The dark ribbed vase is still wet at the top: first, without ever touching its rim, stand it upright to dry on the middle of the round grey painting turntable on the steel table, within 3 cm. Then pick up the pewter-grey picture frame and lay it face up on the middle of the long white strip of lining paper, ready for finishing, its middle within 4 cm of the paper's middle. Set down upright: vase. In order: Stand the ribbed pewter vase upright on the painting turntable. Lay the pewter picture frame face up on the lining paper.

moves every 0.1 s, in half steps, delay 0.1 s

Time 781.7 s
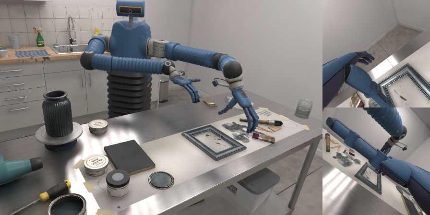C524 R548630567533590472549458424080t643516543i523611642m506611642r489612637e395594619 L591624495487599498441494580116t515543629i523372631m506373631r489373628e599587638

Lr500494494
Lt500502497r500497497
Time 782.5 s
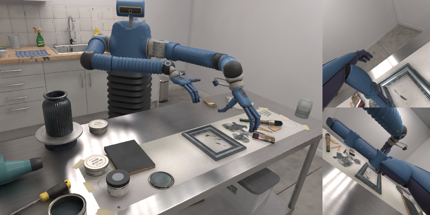C524 R548630567533590472549459424080t643516543i523611642m506611642r489612637e395594619 L591623495487599499441493580116t515549622i523365625m506365625r489365620e599587638

hold
hold
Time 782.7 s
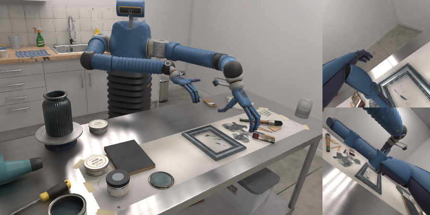C524 R548630567533590472549459424080t643516543i523611642m506611642r489612637e395594619 L591623495487599499441493580116t515549622i523365625m506365625r489365620e599587638

hold
hold
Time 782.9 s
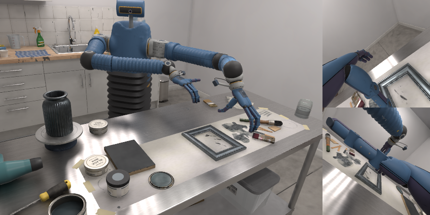C524 R548630567533590472549459424080t643516543i523611642m506611642r489612637e395594619 L591623495487599499441493580116t515549622i523365625m506365625r489365620e599587638

hold
hold
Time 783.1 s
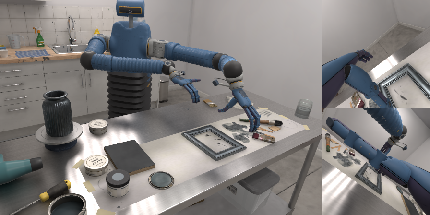C524 R548630567533590472549459424080t643516543i523611642m506611642r489612637e395594619 L591623495487599499441493580116t515549622i523365625m506365625r489365620e599587638

done
